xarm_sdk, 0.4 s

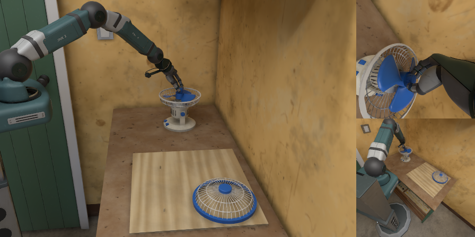R 792 136 202, 36 -38 -85, 67 74 -6, 25, tips 15 28 124, 24 68 125, 6 67 125. Base. Camera -32 -1189 777, 47 77 -43, 85 -52 1
arm.set_servo_cartesian([792.3, 135.9, 202.3, -176.1, 31.3, 140.2])
arm.set_gripper_position(217)
arm.move_thumb(15.4, 27.7, 124.0)
arm.move_index(24.0, 67.8, 125.3)
arm.move_middle(6.1, 66.7, 125.0)
base.move(0.0, 0.0, 0.0)

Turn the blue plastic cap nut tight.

arm.set_servo_cartesian([793.8, 133.2, 200.6, -186.9, 0.0, 98.9])
arm.set_gripper_position(78)
arm.move_thumb(15.8, 37.1, 121.8)
arm.move_index(23.1, 63.4, 124.2)
arm.move_middle(6.2, 64.0, 123.8)
base.move(-0.1, 0.0, 0.0)
